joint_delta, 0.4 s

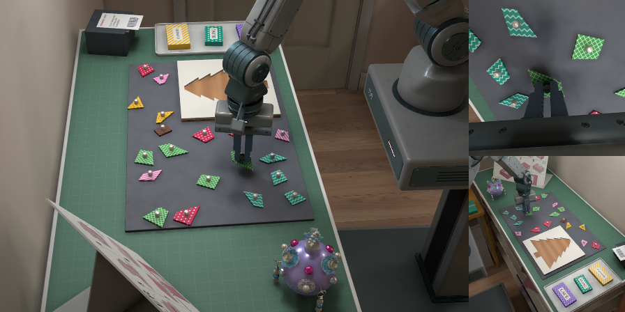R joints -3 34 20 114 -20 35 -45, 493 151 52, 0 -1 -100, 99 -15 0, 9. Torso joints 546. Camera 600 1119 924, -7 -74 -67, -100 7 3

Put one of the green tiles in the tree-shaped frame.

R592453512554512492419497
